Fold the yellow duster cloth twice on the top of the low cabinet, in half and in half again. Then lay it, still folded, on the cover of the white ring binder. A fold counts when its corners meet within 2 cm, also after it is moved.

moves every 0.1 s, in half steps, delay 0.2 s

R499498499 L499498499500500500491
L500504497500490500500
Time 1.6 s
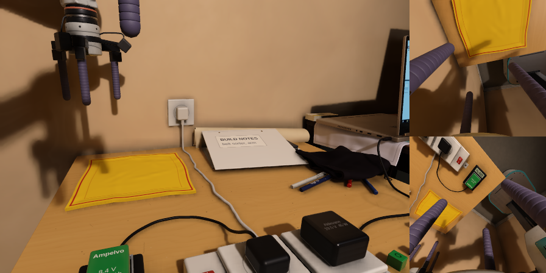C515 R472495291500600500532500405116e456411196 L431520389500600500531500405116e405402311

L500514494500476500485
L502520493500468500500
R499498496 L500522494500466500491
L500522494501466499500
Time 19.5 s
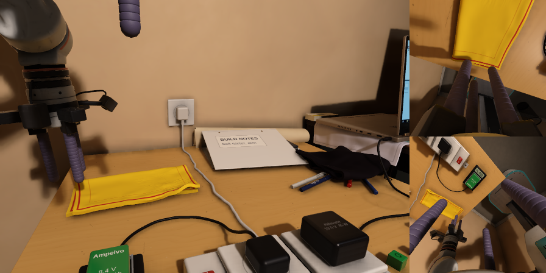C515 R472495292500600500532500405116e456411196 L438551348507600503580496440039e391400327

hold
L506526503500502500500
L508550506500504500500
L507552505
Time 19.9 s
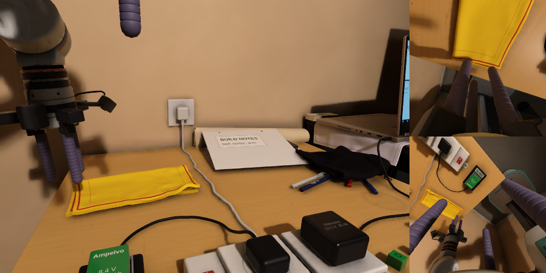C515 R472495291500600500532500405116e456411196 L438553349507600503580496440039e394402328

L503536500500500500493
L503516500
L506502500501500499490
L507504502500500500490
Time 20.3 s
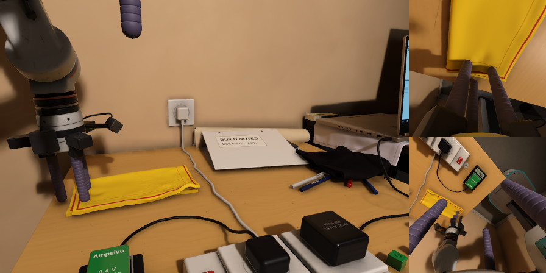C515 R472495292500600500532500405116e456411196 L439561350506600502579496439033e400407331

L507502502500500500490
L507502502
L507502502500500500491
L508502503
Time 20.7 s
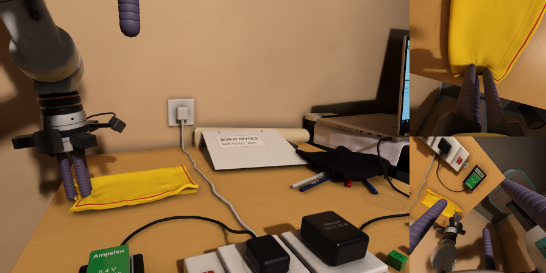C515 R472495291500600500532500405116e456411196 L441561350507600503579496439018e401407332

L504502502
L503502500501500501495
L501502499501500501495
L500502500500500500495
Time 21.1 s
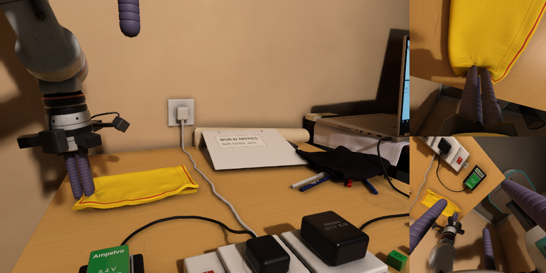C515 R472495291500600500532500405116e456411196 L443561351507600503579497439009e402408332

hold
hold
L499502499
L503490500498500507500
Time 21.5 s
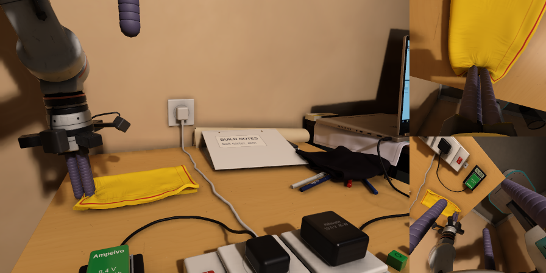C515 R472495291500600500532500405116e456411196 L443561351507600503579496439009e402408332

L511468503494500517500
L522452509491500525500
L532448514489500529500e529512490
L543454517488500528500e550526486
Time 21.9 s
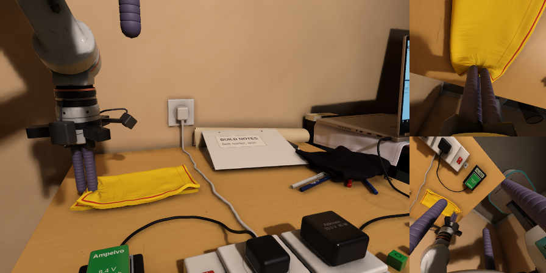C515 R472495292500600500532500405116e456411196 L446556352496600498579502439009e401408331

L556462519489500526500e557540499
L560474524491500525500e560554512
L560488526491500522500
L561496525489500521500
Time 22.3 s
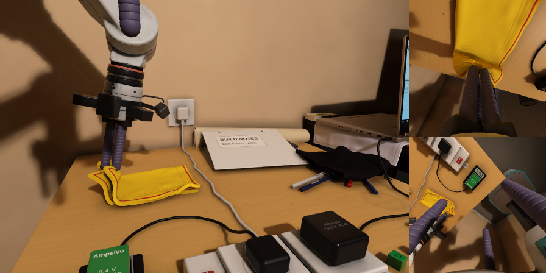C515 R472495291500600500532500405116e456411196 L456548356478597491578512439009e409412330

L558500525491500519500
L554502523494500517500
L547510519495500515500
L539518516494500517500
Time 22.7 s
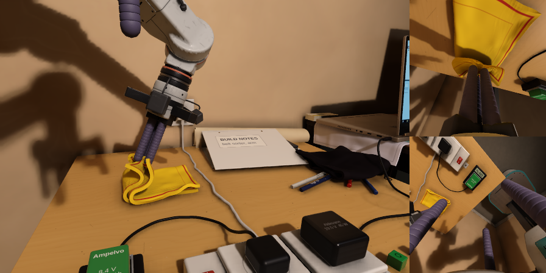C515 R472495292500600500532500405116e456411196 L469548362462591484575520437009e422427334

L525516509495500513500
L510506505
hold
hold
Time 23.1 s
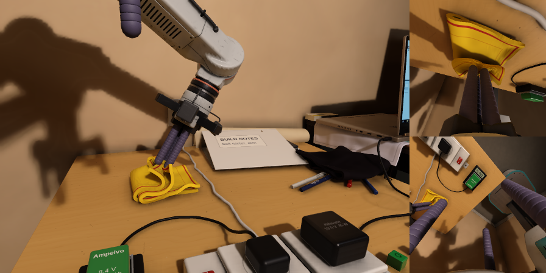C515 R472495292500600500532500405116e456411196 L477551366453586480573525437009e432446336

hold
hold
L508506503500500503500
L517510506
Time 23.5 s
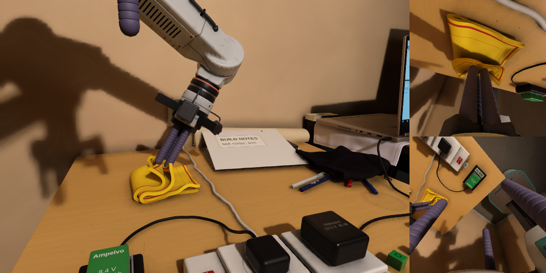C515 R472495291500600500532500405116e456411196 L477551366453586480573525437009e432446336

L520512506500502503500
L518510505499502501511
L511506503499500501500
L504500502500498500521
